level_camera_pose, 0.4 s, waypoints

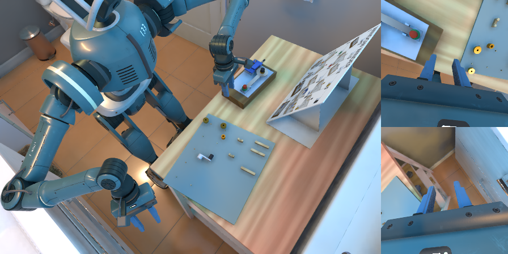R -207 734 126, 23 89 -39, -90 4 -44, 41. L 59 780 623, 12 99 -11, -51 -4 -86, 36. Base. Camera 894, -10 86 51, 99 12 0
R448683282523589461410504456041 L515695406512599489449496414036 B500500500

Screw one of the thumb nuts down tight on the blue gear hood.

R448684282 L491705387501600499462499407036
